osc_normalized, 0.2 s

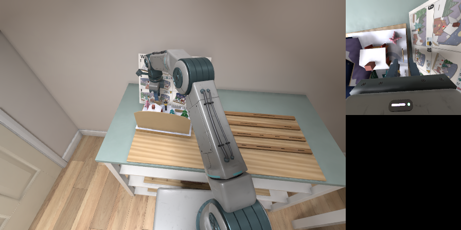R 661 276 916, 1 0 -100, 99 -11 1, 29. Base. Camera 1 154 1543, 64 3 -77, 5 -100 0

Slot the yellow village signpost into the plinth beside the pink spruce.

[-0.059, -0.003, 0.270, 0.000, 0.000, 0.000, -0.25, 0.000, 0.000, 0.000]
